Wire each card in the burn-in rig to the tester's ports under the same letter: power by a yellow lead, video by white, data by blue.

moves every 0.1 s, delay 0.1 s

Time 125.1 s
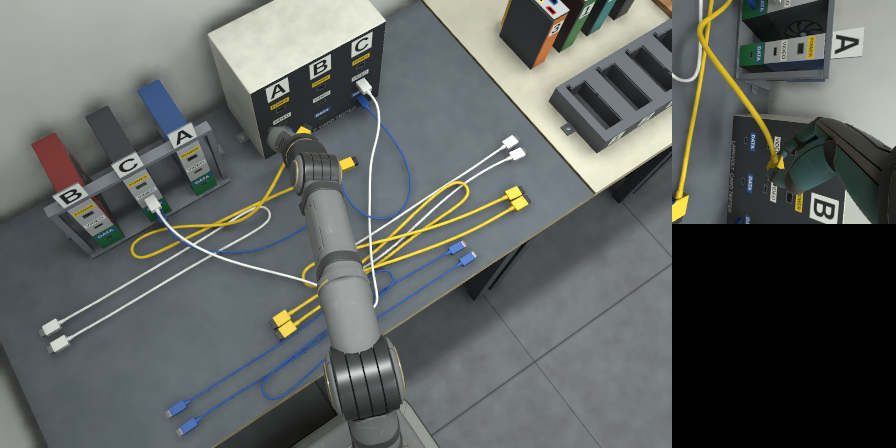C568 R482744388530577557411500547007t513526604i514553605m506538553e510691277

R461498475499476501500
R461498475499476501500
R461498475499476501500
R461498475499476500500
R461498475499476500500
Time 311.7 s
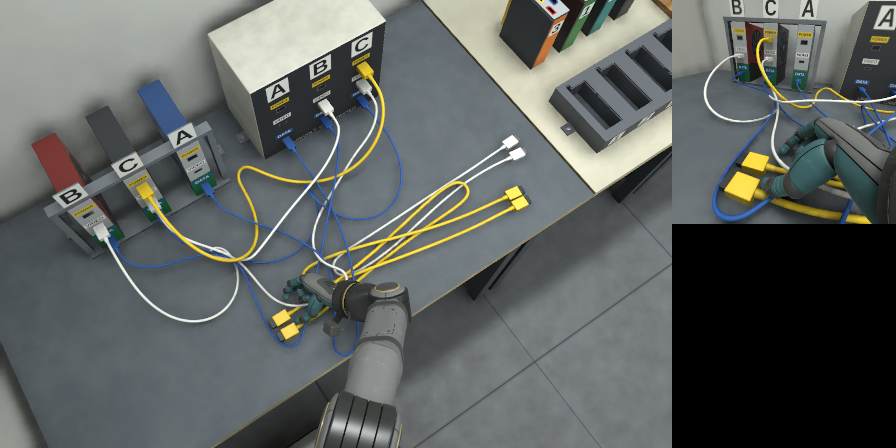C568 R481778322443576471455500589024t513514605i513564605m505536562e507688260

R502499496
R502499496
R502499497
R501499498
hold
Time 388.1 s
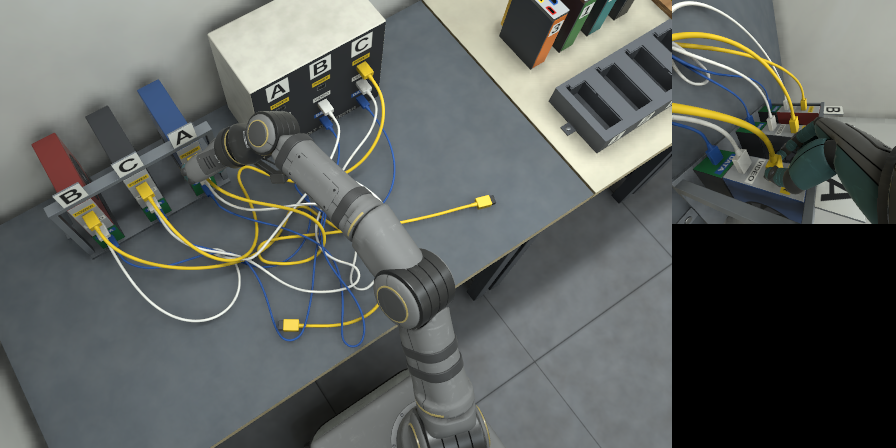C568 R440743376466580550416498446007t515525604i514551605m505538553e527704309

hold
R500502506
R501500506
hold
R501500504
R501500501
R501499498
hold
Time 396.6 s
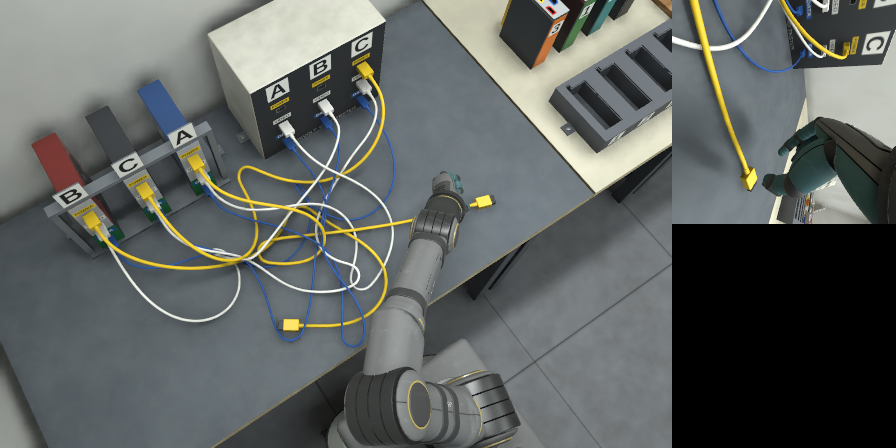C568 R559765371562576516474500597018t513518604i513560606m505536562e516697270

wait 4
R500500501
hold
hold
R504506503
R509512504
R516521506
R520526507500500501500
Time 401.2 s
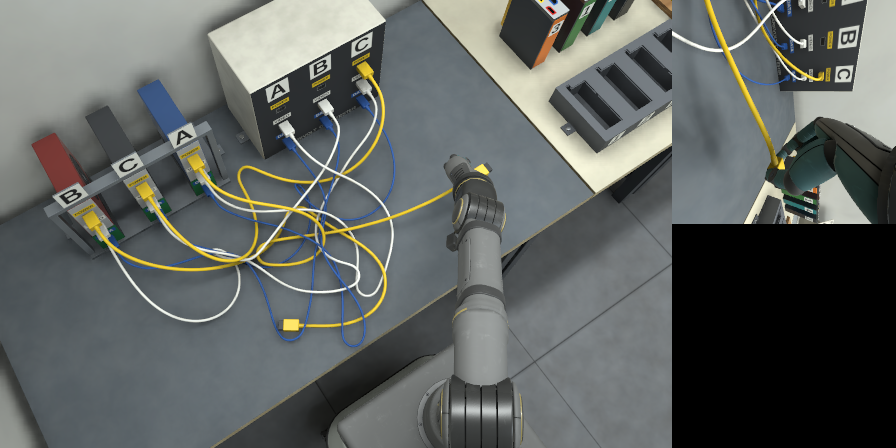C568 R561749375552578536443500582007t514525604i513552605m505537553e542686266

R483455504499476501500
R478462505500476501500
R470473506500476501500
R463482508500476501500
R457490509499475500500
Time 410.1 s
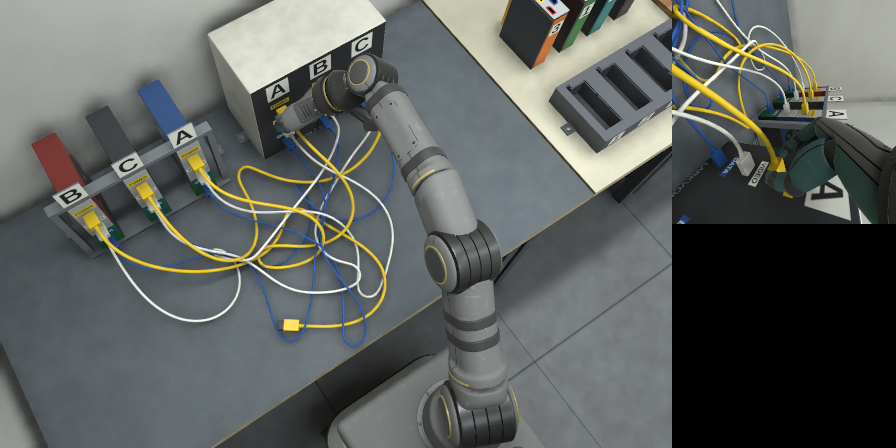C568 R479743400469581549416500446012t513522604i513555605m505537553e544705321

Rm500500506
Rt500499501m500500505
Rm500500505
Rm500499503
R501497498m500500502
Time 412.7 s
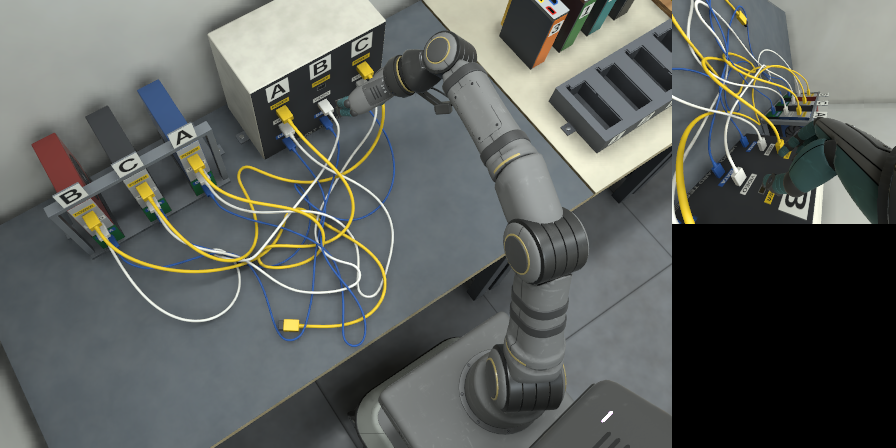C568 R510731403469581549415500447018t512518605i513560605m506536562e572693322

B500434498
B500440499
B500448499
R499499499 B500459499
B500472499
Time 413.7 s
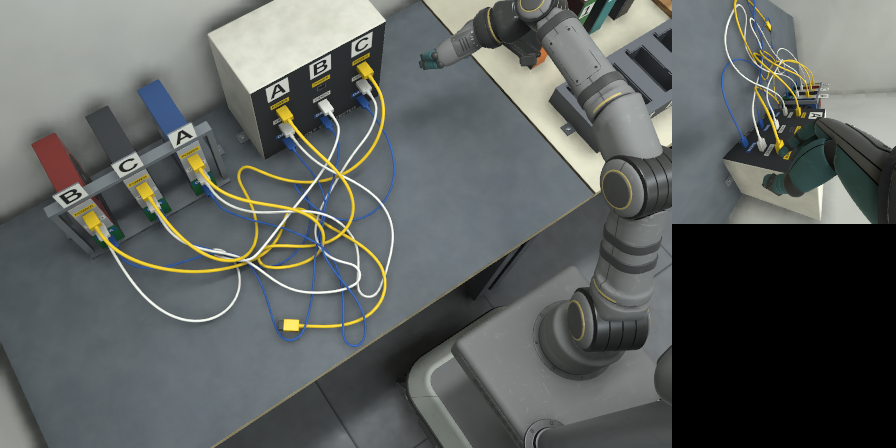C568 R544731424470581549415500448018t512518605i513560605m506536562e605693343

hold
Re496500499
Re491499497
Re486499496
Re484499495
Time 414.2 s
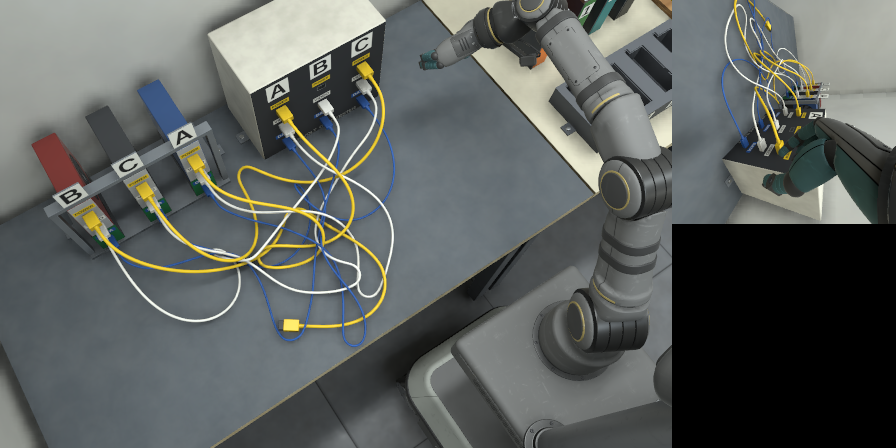C568 R544731424470581549415500448018t512518605i513560605m506536562e604693343

Re483500495
Re482500495
Re482501495
Re481502496
Re481503496
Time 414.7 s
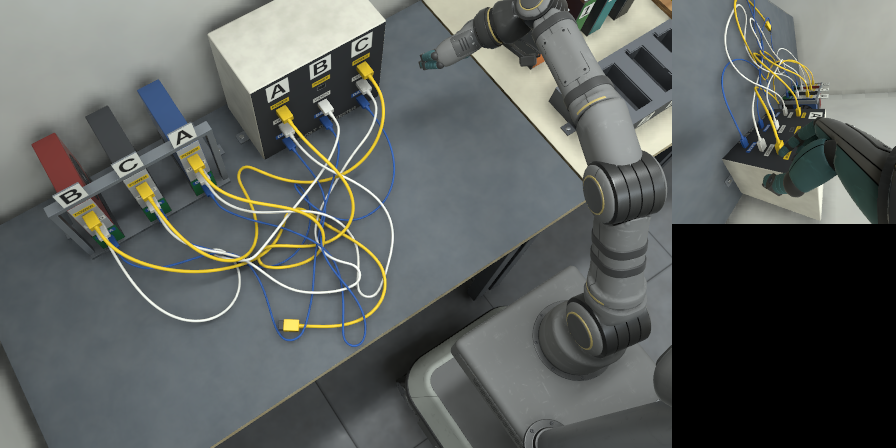C568 R544731424470581549415500448018t512518605i513560605m506536562e598693341

Re480504497
R499500498499501500500
R498500495499503499500
R494500487496506499500
R489499478494511498500
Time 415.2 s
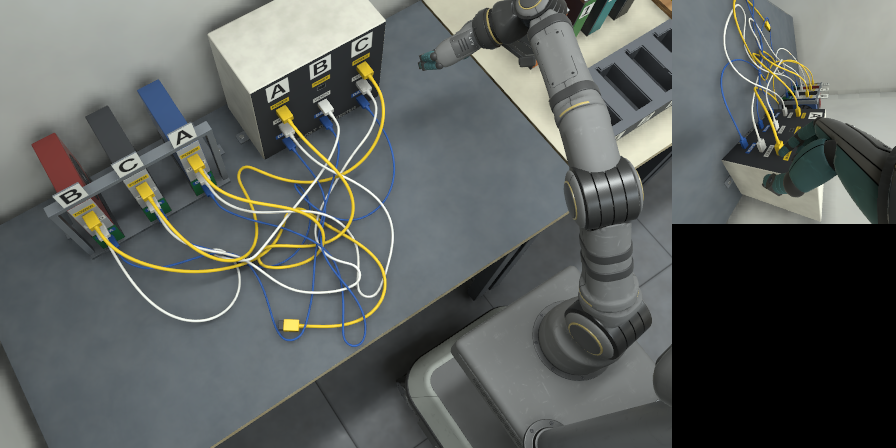C568 R543731424470582549414500448018t512518605i513560605m506536562e591694339

R484498469491515497500
R481498462489519496500
R479499457488520496500
R478499455487521496500
R477499455487522496500
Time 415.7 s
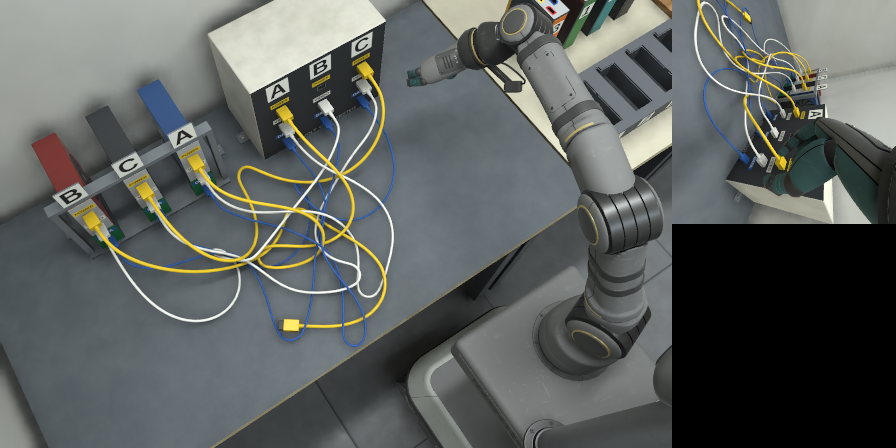C568 R538731411483588544406499467018t512518605i513560605m506536562e594689328

R477499455487522497500
R478498456487522498500
R478498456486522500500
R479499456486522501500
R478499455486522501500
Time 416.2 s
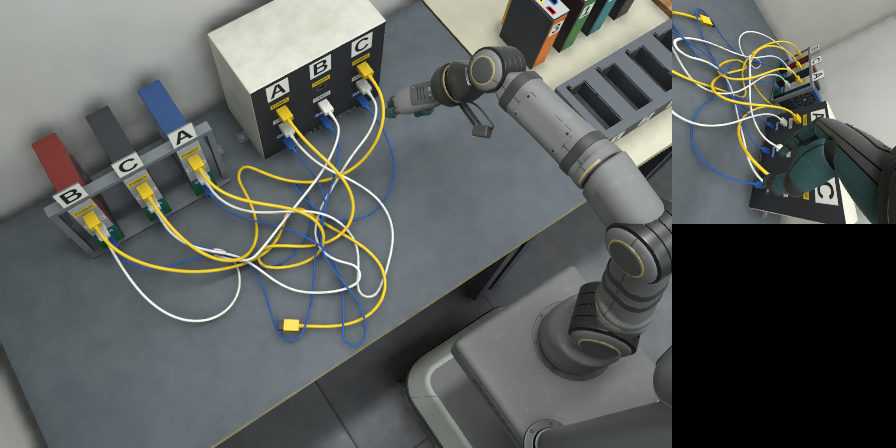C568 R530731393498595531400499496018t512518605i513560605m506536562e601685318

R479499456486522502500
R479499456486522502500
R479499456486522503500
R479500455486523504500
R479499455487523506500
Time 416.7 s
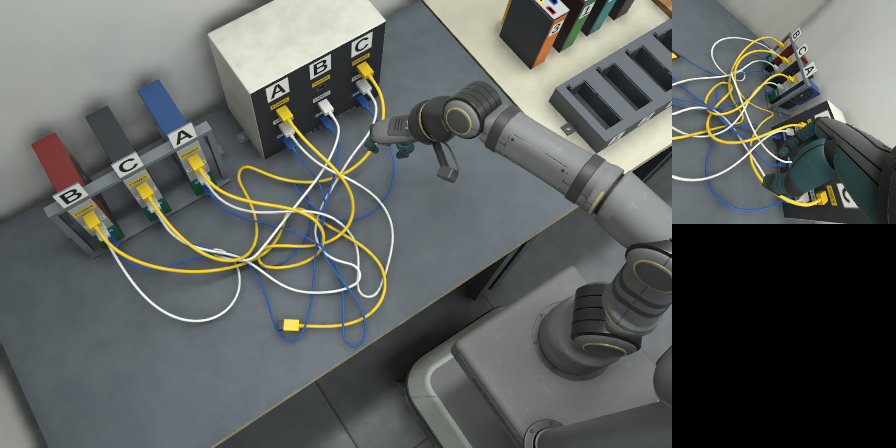C568 R521731374503599512404499526018t512518605i513560605m506536562e606684315

R480500455487523506500
R480499456488522507500
R480500456488522507500
R480500456488522508500
R481500455489522509500
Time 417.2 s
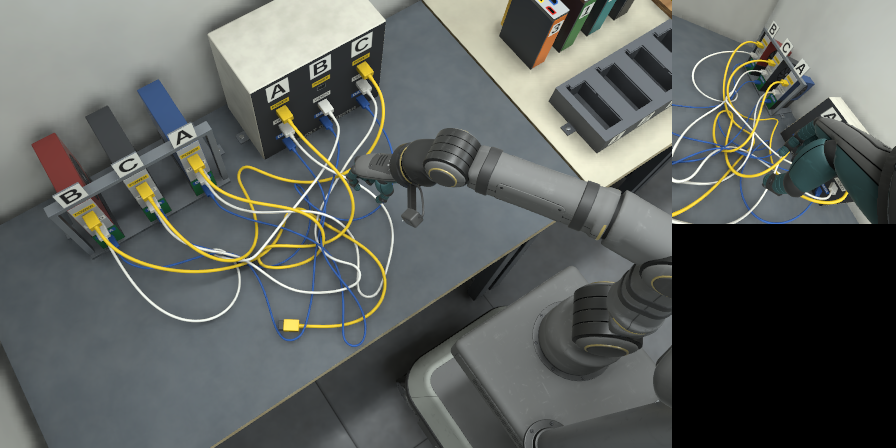C568 R513731356496600495416499555018t512518605i513560605m506536562e609684312

R481500455489522509500
R481500455490522510500
R481500456491522510500
R482501456491522511500
R483503458492522511500
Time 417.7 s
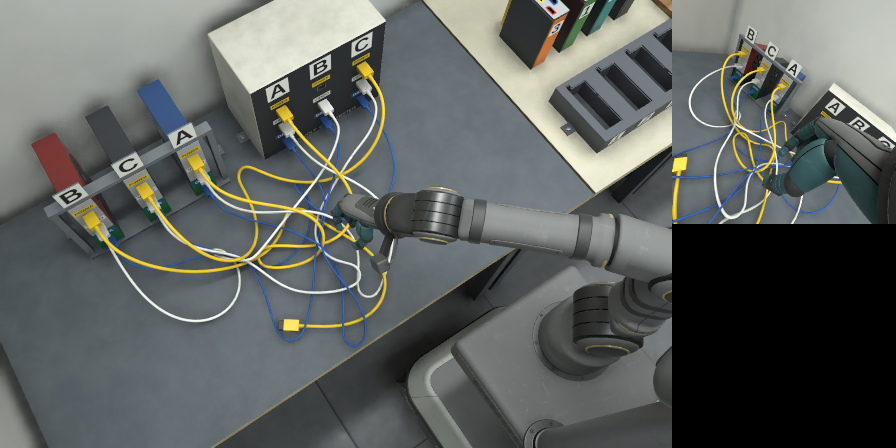C568 R504731337480597485436499577018t512518605i513560605m506536562e609684310

R484509461492522512500
R487518467493522512500
R490528474494522513500
R493537479496522513500
R495543483497522513500
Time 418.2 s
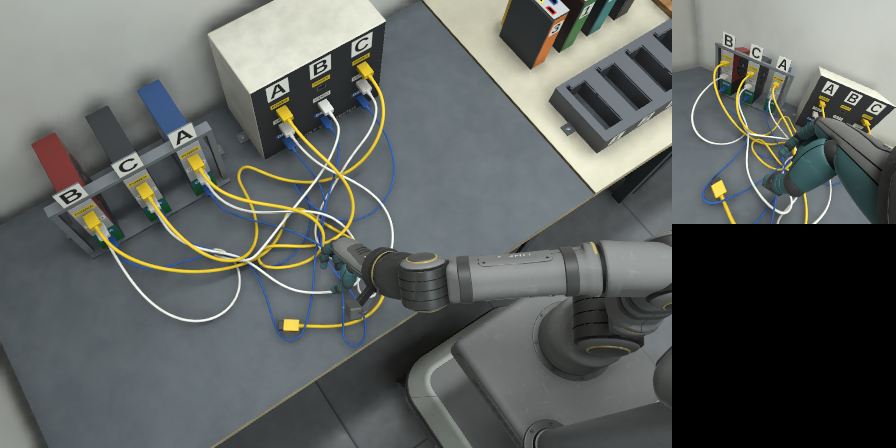C568 R498736322461591485462499593018t512518605i513560605m506536562e606684309

R496547485497522514500
R496548486497522514500
R496547487497520513500e467506494
R496543488498517511500
R497536490498513509500
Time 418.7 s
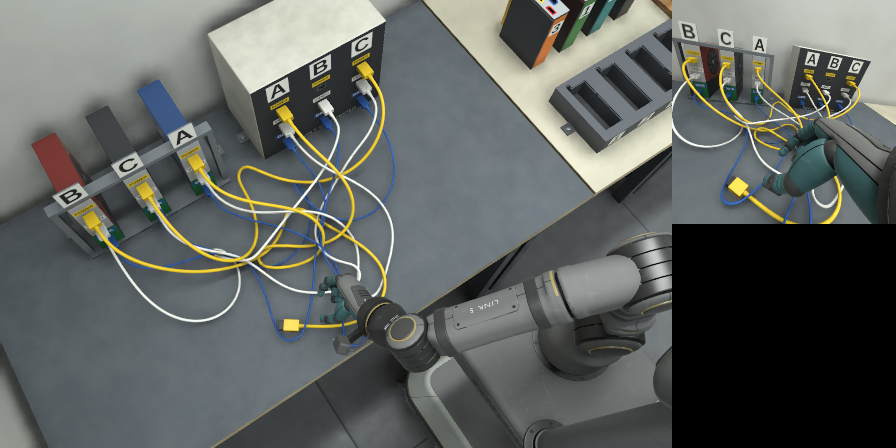C568 R495754316442582496491499600018t512518605i513560605m506536562e596685308

R498526493499509506500
R499516497
R499508499
hold
hold
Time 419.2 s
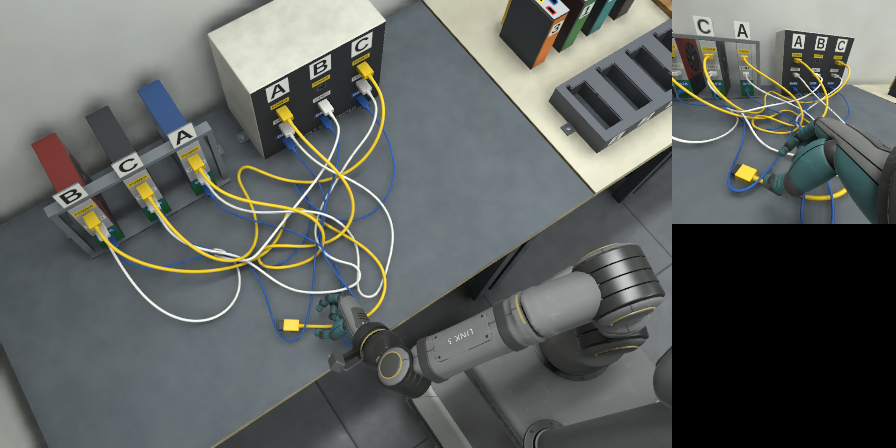C568 R494764313436577503504500600018t512518605i513560605m506536562e588688305

hold
hold
hold
R501499502
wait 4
R494503502
R486506503
R476512504
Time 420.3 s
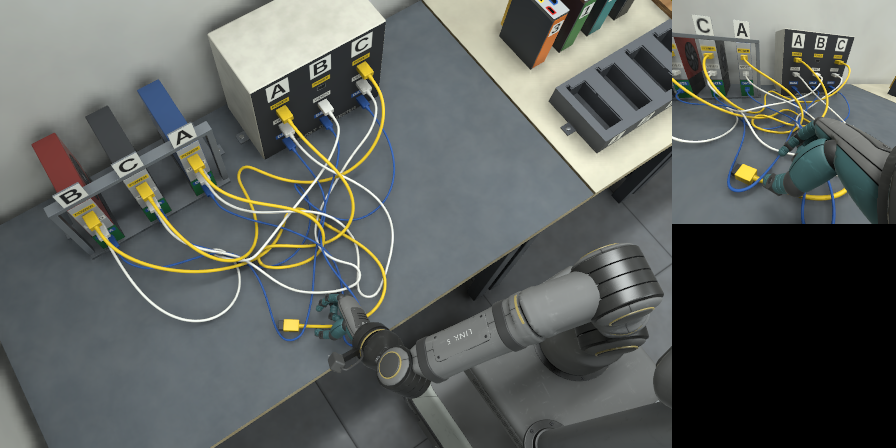C568 R493765313436577503504500600018t512518605i513560605m506536562e587688305

R470516504
R473521504
R480523503
R489522503e484511491
R496518503e492507485
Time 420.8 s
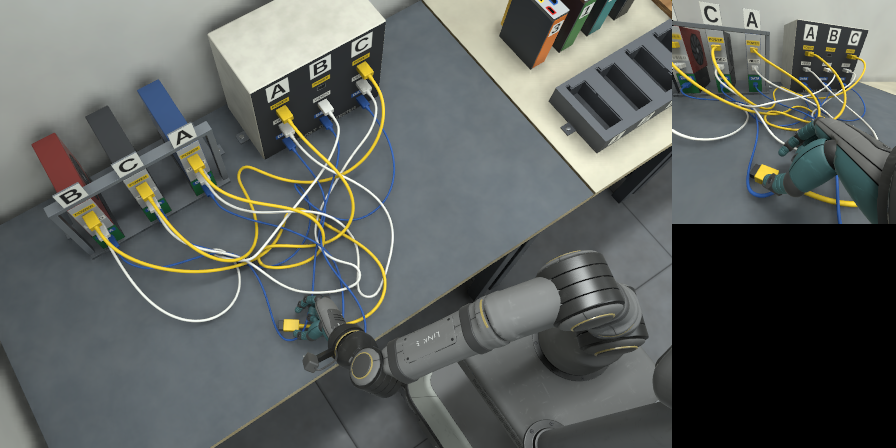C568 R483771314436577503504500600018t512518605i513560605m506536562e577693305

R499511505e498504486
R501506508e500501491
R501502511
R501501511
R501500511
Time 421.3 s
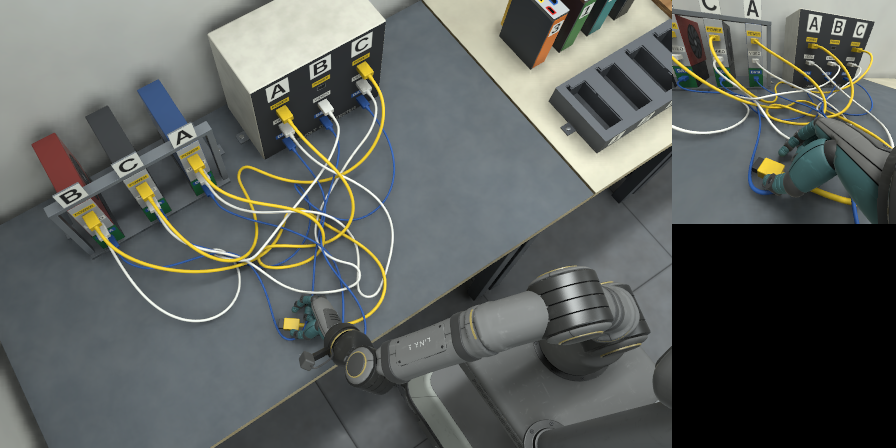C568 R482776316436577503504500600018t513518605i513560605m506536562e575695301

R501499509
hold
Rt500501499
R500500501
hold
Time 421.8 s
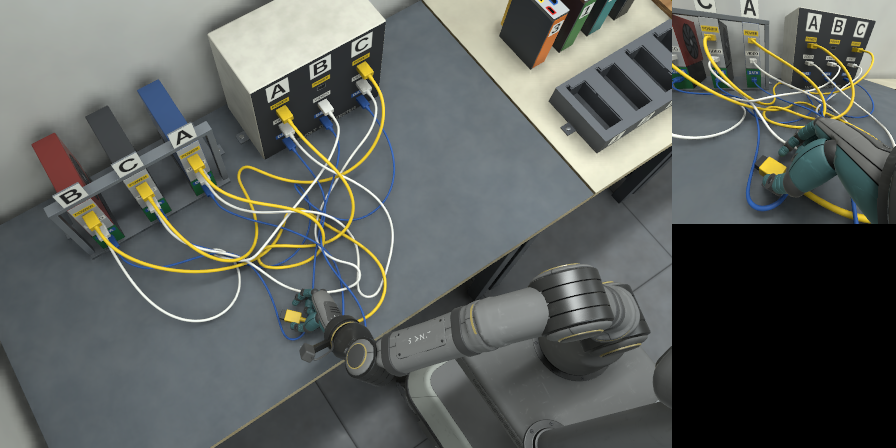C568 R482776319436577503504500600018t513518605i513560605m506536562e575694301

hold
hold
R501500500499503500500t500501500i500499500
R502501498499507500500t500505500i501494499e497504491
R503502496499513500500t501514497i502485496m500500498e494508482
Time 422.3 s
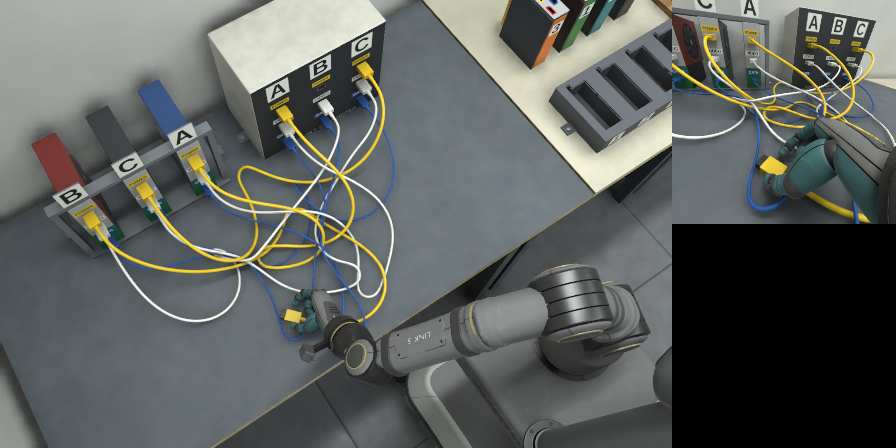C568 R482776319436577503504500600017t513519604i513560605m506536562e575695301

R504503495500516500500t502522493i503478492m500500497e492511476
R504503495500515500500t499497501i499505501m500500501e493510479
R504502496500511500500t499494502i499507502e494508485
R503502497500507500500t499493502i499508502m500500502
hold
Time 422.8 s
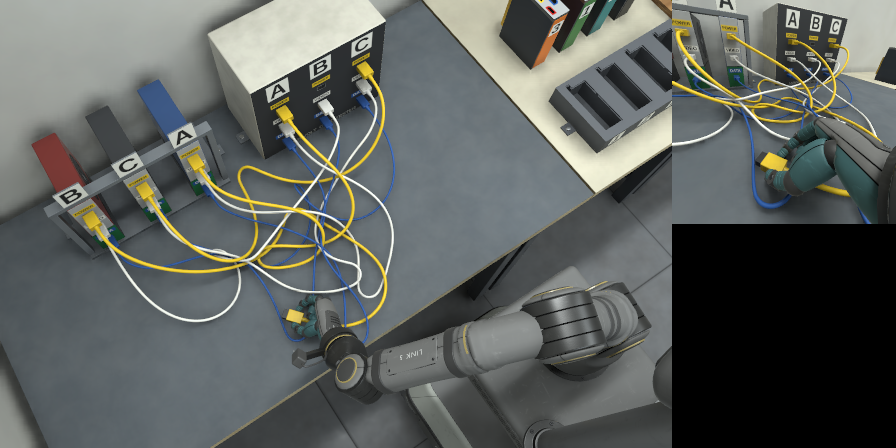C568 R484777317437577514522501598012t513522604i513557605m506536562e573698294

Rt500499500i500501500
Rt500507500i500495500
Rt500509499i500493499
hold
Rt500507500i500494500
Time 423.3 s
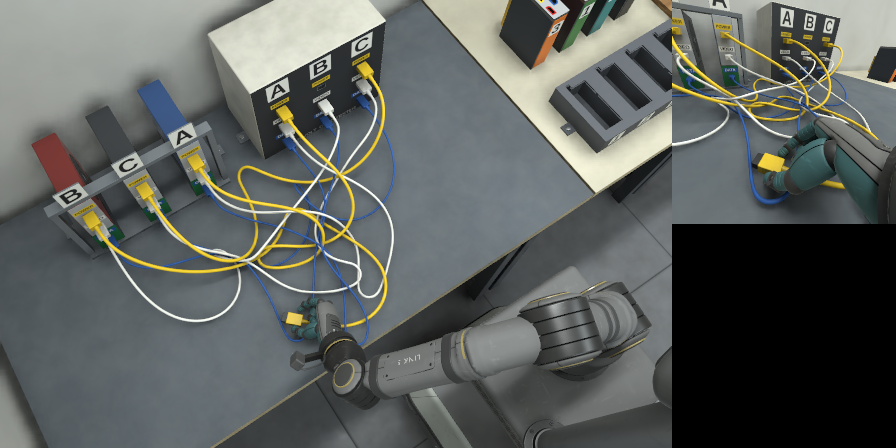C568 R484778317438577516525500597012t513522605i513557606m506536562e572698293

Rt501505499i501495499
Rt502516495i503484495m500500498
Rt503526489i505475489m500500497
Rt503529486i505473487
Rt503529486i505472486m500500497
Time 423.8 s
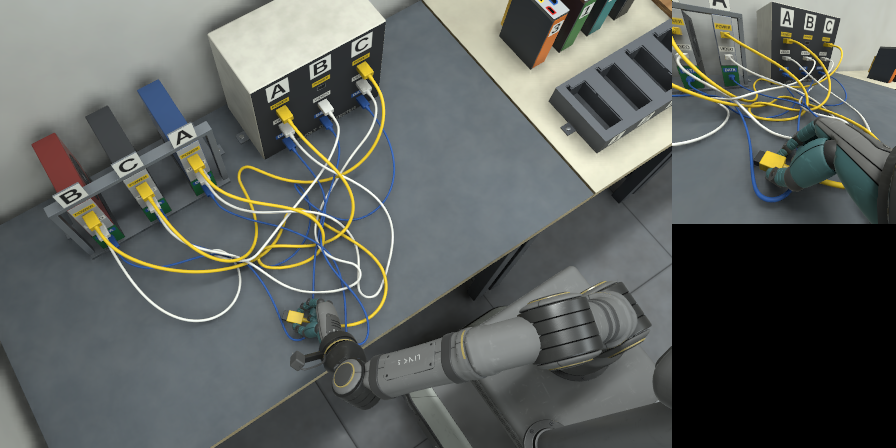C568 R484778317438577516525500597007t513526605i513554605m506537561e572698293

Rm500500497
Rt503528487
Rm500500497
hold
hold
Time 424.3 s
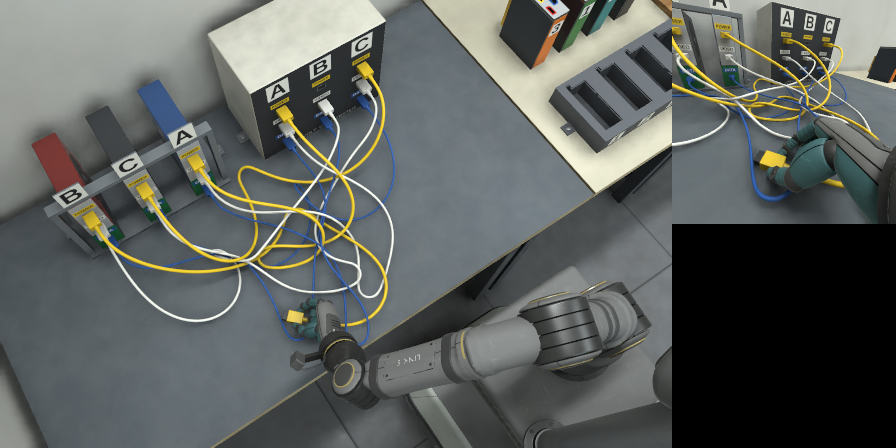C568 R484778317438577516525500597006t513527604i514554605m506537556e572698293

R501496502m500500498
R501493503
R503484506500502500500
R504476511500504500500m500501499
R507465517500507500500
R511459524500509500500
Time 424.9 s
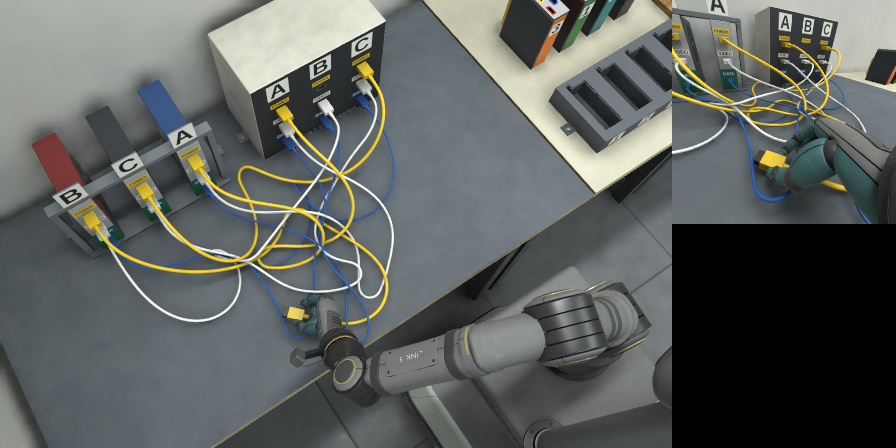C568 R484774318438577517526500596006t513527604i514554605m506537554e574697294

R515457531500511500500
R520459537500512500500
R524463543500513500500
R527467546500513500500
R530470548500513500500
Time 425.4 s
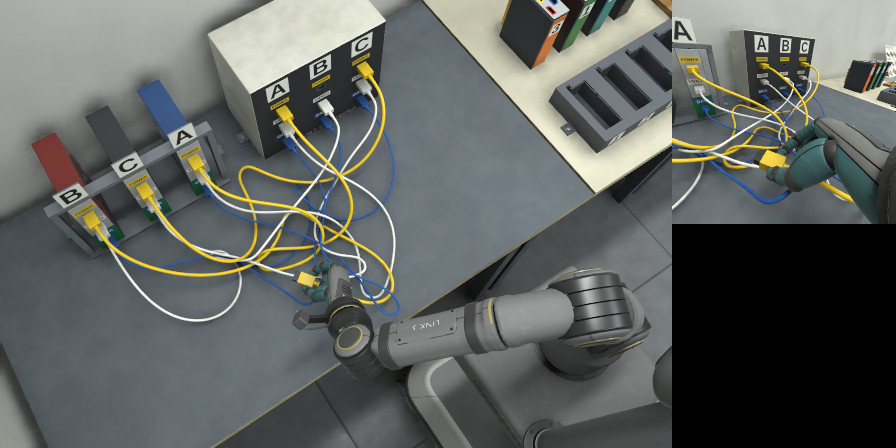C568 R490758330441577525540500592006t513527604i514554605m506538553e581692300

R531472549500513500500
R531473549500512500500
R531473550500512500500
R531473550500512500500
R531472550500513500500
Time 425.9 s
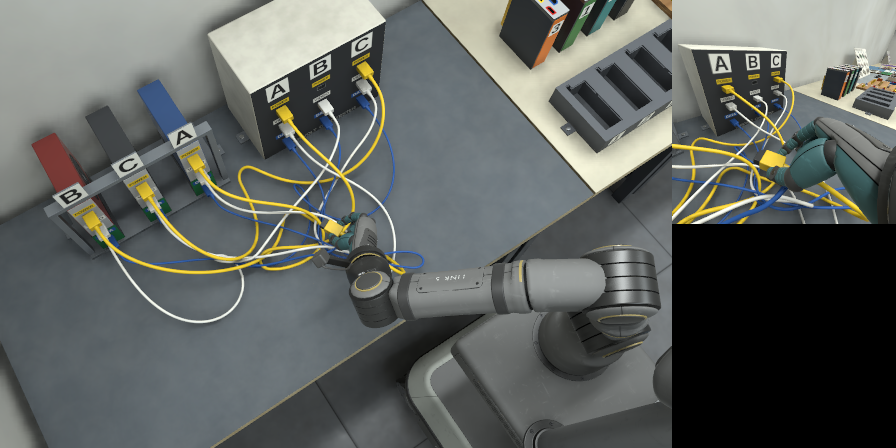C568 R502747349446577535555501584006t513527604i514554605m506538553e589687306

R531473550500513500500
R531473549501513500500
R529475546501511500500
R527477540501510500500
R521482532500508500500
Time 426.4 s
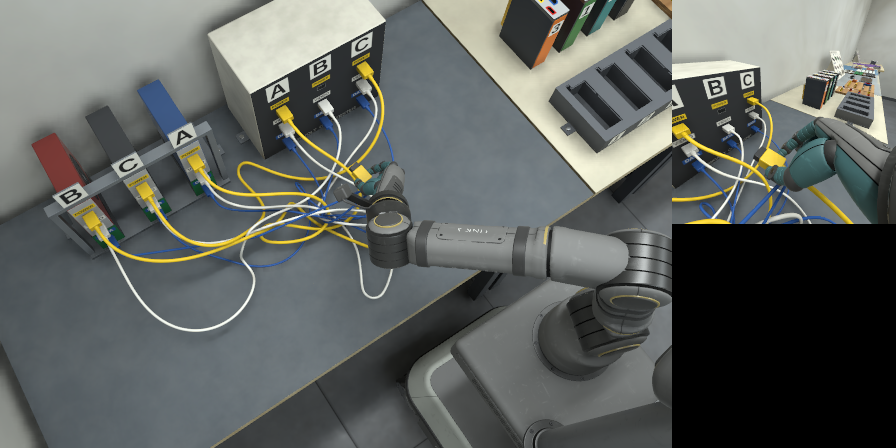C568 R514736369453576544568501573007t516526605i514553605m506538553e595686310

R516487522500506500500
R510492514
hold
hold
Rt496530486i505474487m500500499
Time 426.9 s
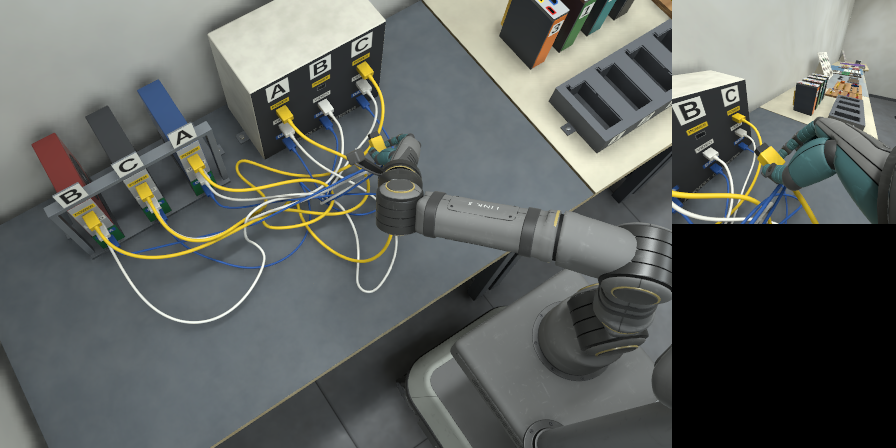C568 R520732378456576547574501567007t519526605i513552605m506538553e596685311

hold
hold
hold
B500502500
B500511501
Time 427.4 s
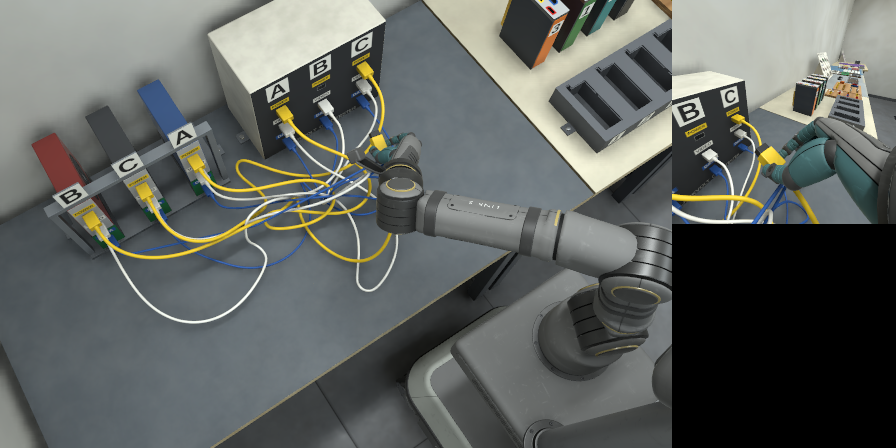C568 R520731378456576548574501567006t519526605i513552605m506538552e596685312

Rt495530486i505473487 B501526502
B502538502
B502540502
B501530502
hold
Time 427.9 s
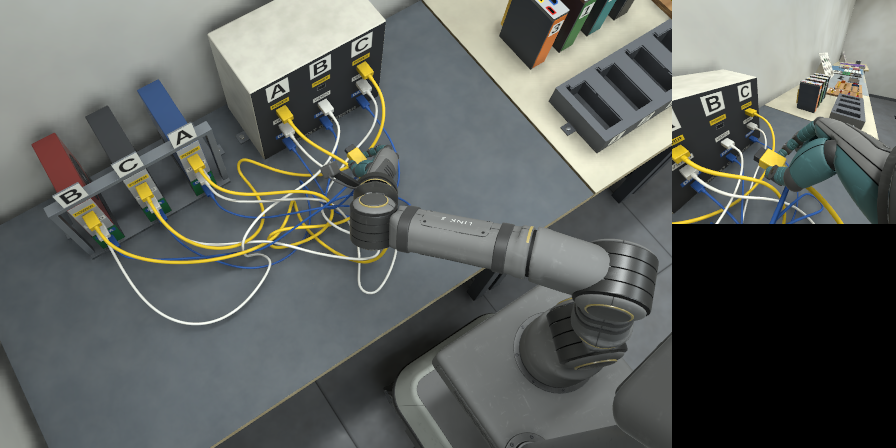C568 R508731371456576547574500567006t514527604i513554605m506538552e585685305

hold
Rt505528487
hold
hold
Rt507528487
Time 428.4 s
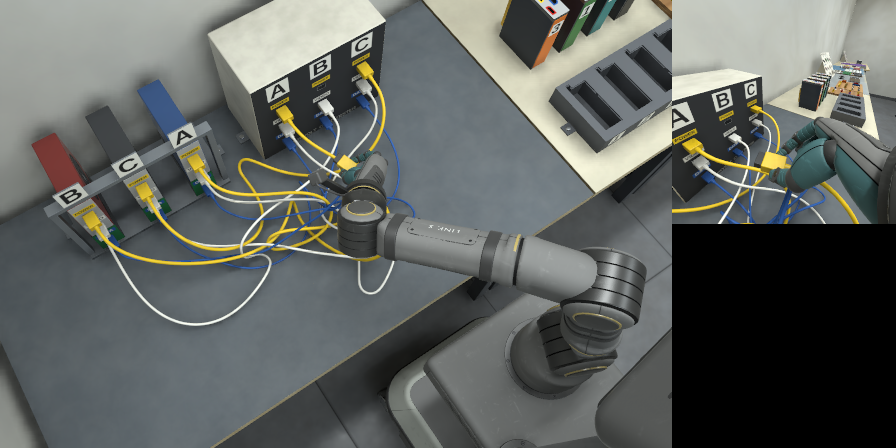C568 R506731369456576547574501568006t510527604i514554605m506538552e582685303

hold
hold
hold
Rt506529487
R500500503
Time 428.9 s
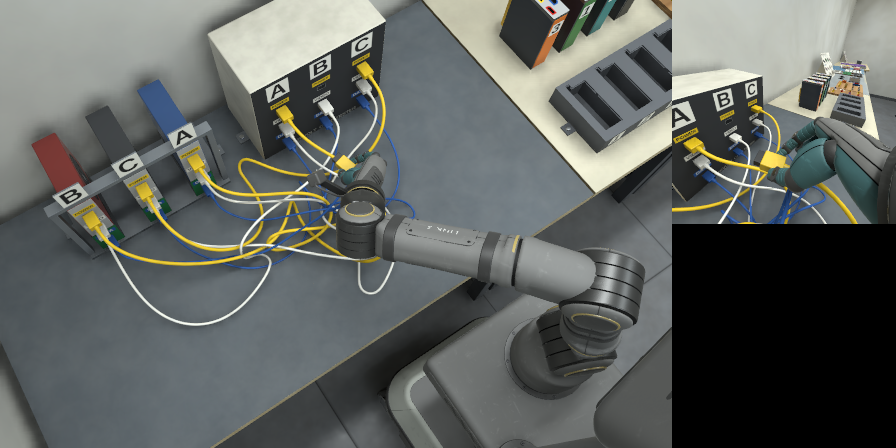C568 R506731369456576547574501568006t512527604i514554605m506538552e582685303

R500501506500501500500
R499502513499502499500
R497504522499503499500
R495507531499505499500
R494509539498506499500t505529487
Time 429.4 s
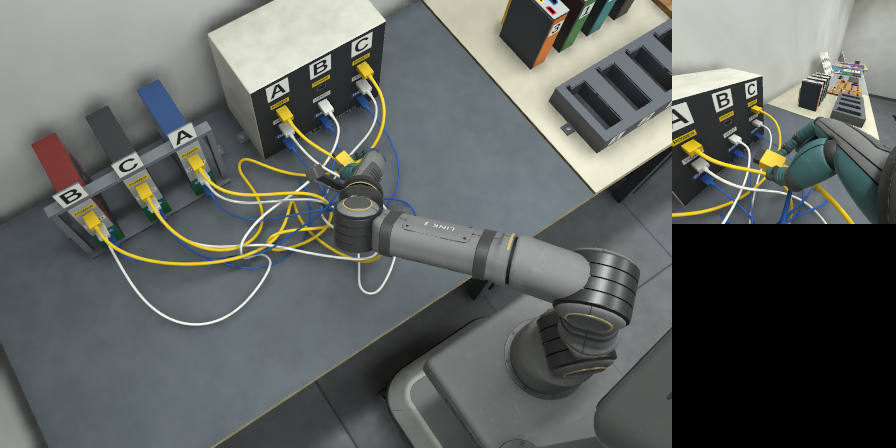C568 R505732372457577547575500567006t514527604i514554605m506538552e580686303

R494510544498507498500
R494510547498507498500
R494510547498507498500
R495511546498507499500
R496512543498507499500
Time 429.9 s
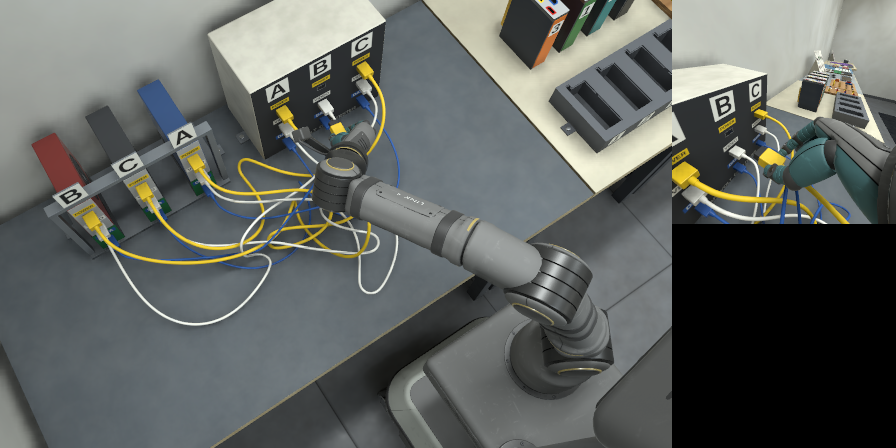C568 R503736388464579549581500559006t518527605i513553605m506538552e566691307

R497514540499506499500
R497514536499506499500
R496513530499504499500
R496510524499503499500t499529487
R496507517
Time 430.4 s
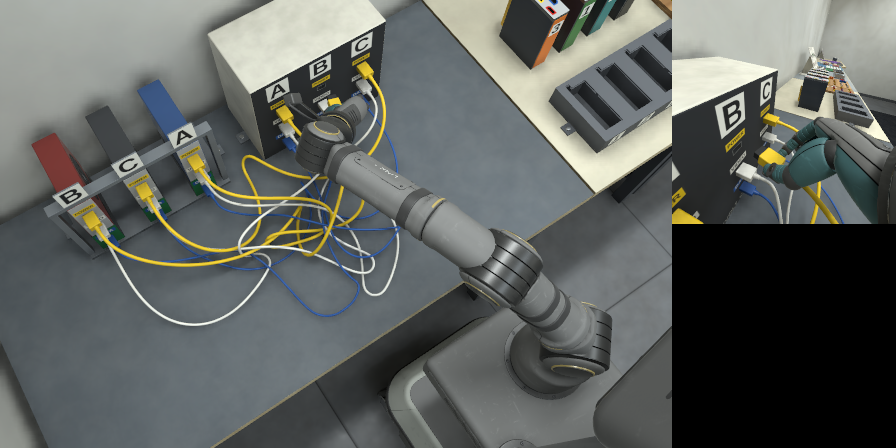C568 R501741404470581550586500552006t519527605i513553605m506538552e555700316

R497504510
R498502505
hold
Rt498528487
hold
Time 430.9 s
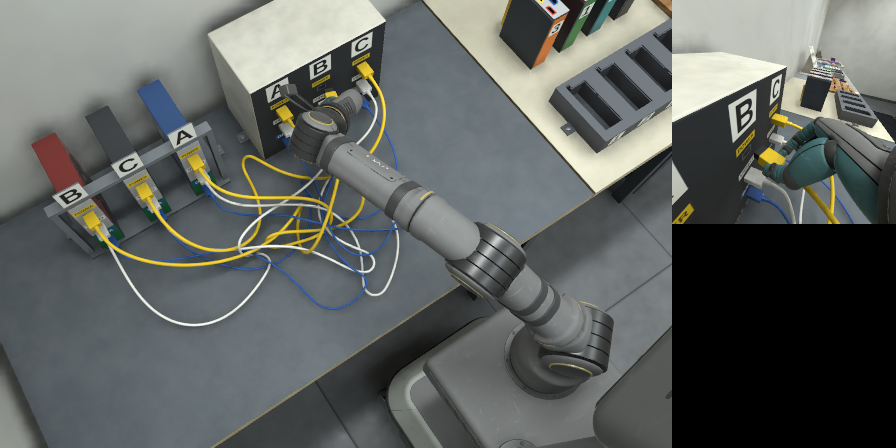C568 R500743408471581550586500551006t519527605i513553605m506538552e552704319

hold
hold
R500499501501495497500
R500499502501489493500
R499499503502485490500
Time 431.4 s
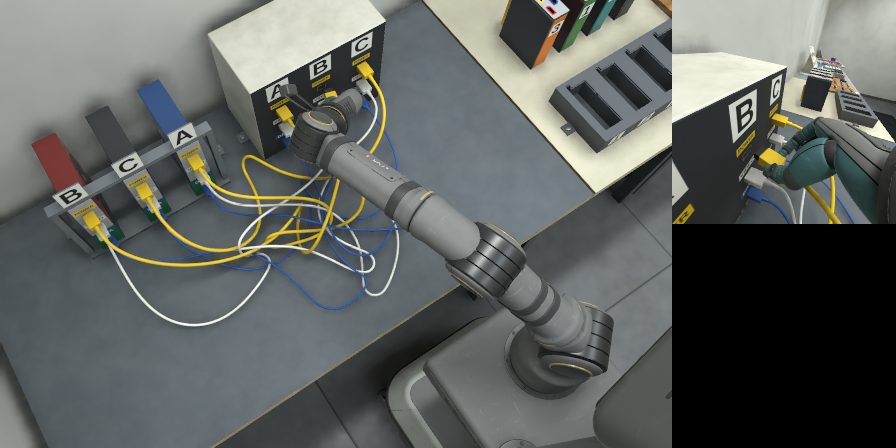C568 R500743408471581550586499551006t518527605i513554605m506538552e552704319

R500500503502484490500
R499500502502488493500
R500500502501493496500t498528487
hold
R501500501
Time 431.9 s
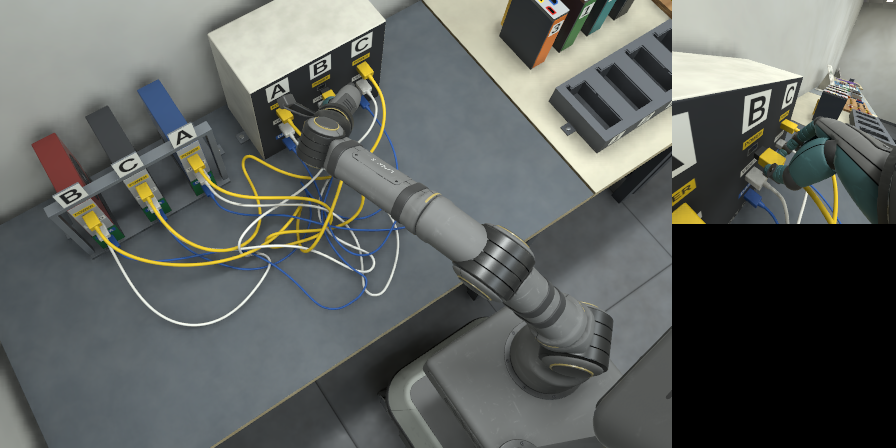C568 R499743409471583547575489566006t518527605i513554605m506538552e554702317

hold
hold
hold
hold
R500499502
R499500504
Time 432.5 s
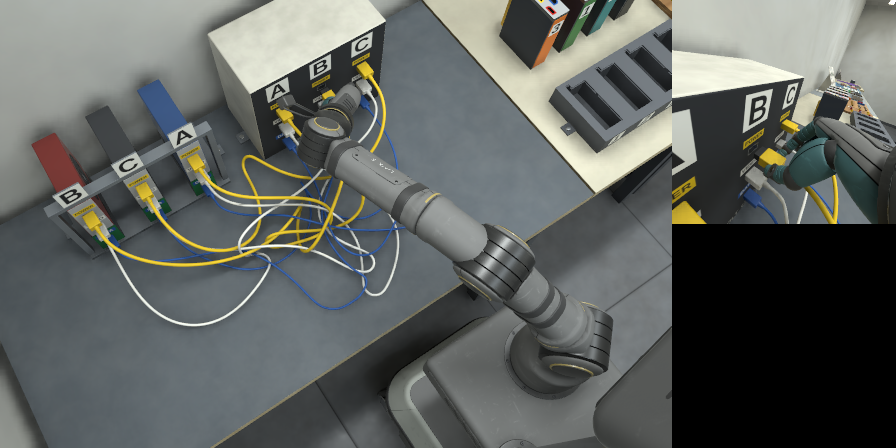C568 R499744409471584547574488566006t517527605i513554605m506538552e554702317

R498500505501500501500
R498500506t497528487
R498499506
R498499506
R498500505
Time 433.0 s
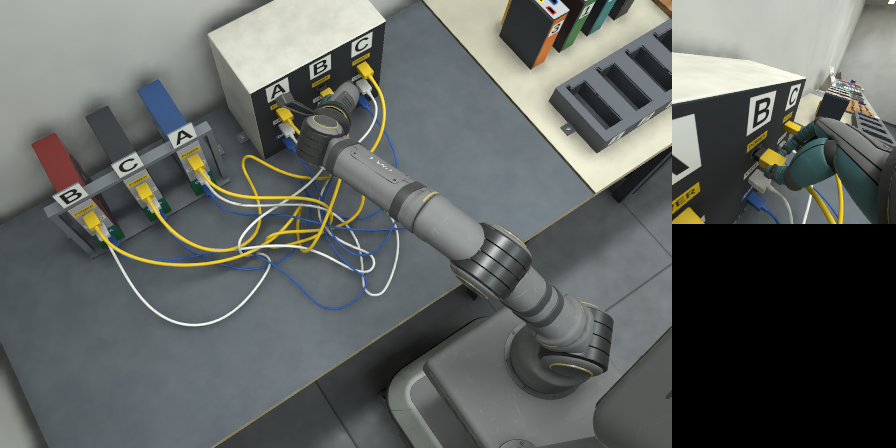C568 R498744411471583548574488566006t515527605i513554605m506538552e553703318

R498500505
hold
Rt504528487
R499501503500499500500
hold
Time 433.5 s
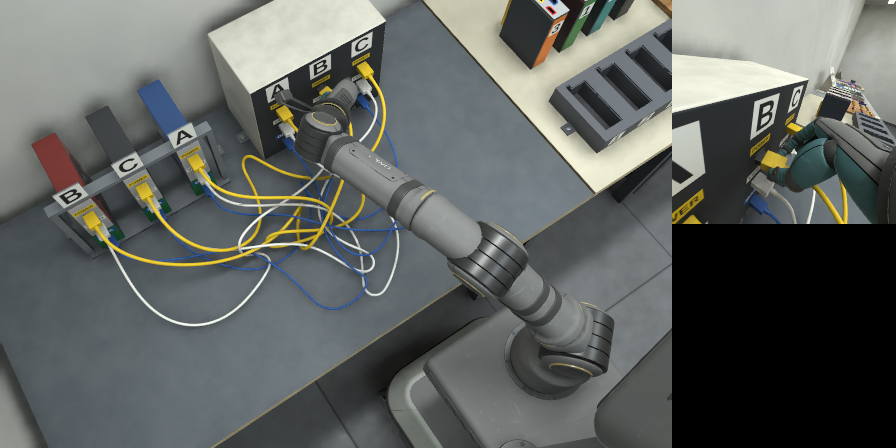C568 R498743412471583548574488566006t511527604i513554605m506538552e552704319

hold
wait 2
R500501501
R501501499t506529487
R502500497
R503500496
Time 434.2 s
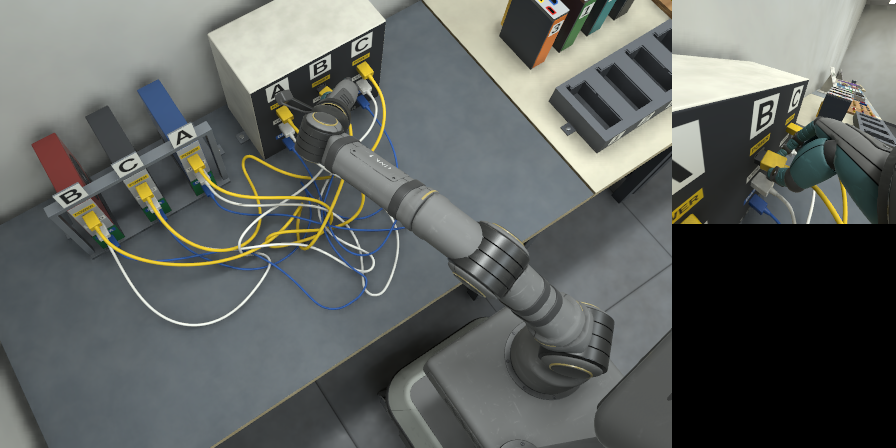C568 R498743411470583547574488566006t513527604i513554605m506538552e553703319

hold
hold
hold
hold
hold
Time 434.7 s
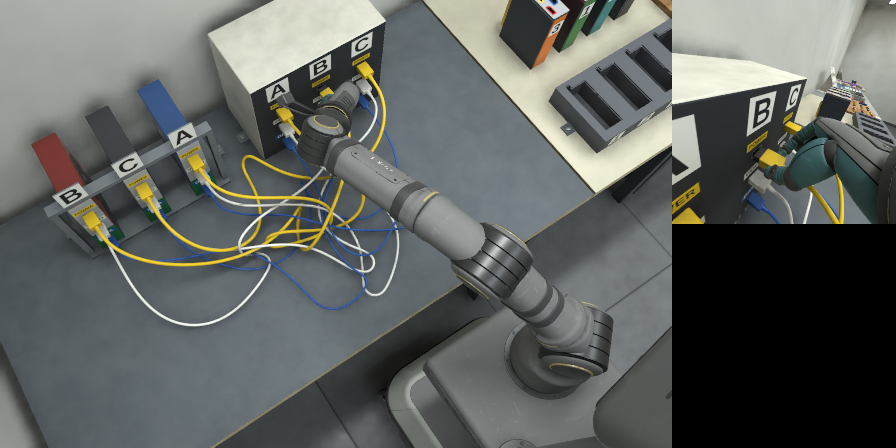C568 R498743410470583547574488566006t516527605i514554605m506538552e553702318

hold
R501500500
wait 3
R502499500499502501500
R502500500499504501500
R501500501498505502500
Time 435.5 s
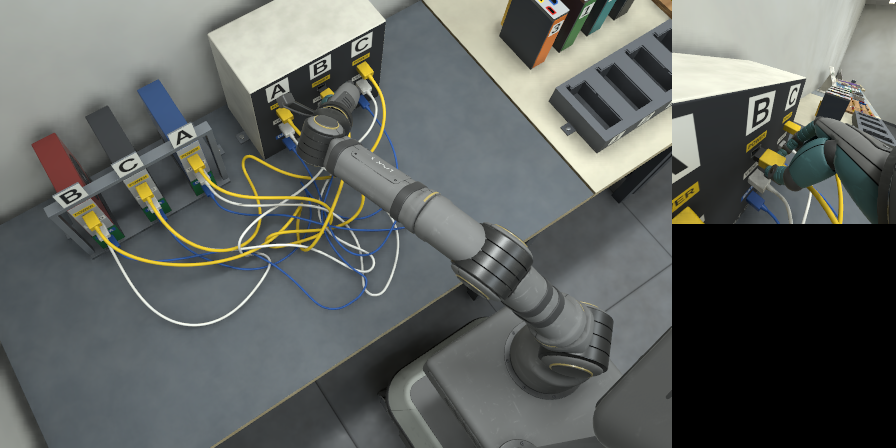C568 R499744410471583547575489566006t516527605i513554605m506538552e554702318

R500500503499504501500
R499500504499503501500
R499500505
R498500505
R498499505
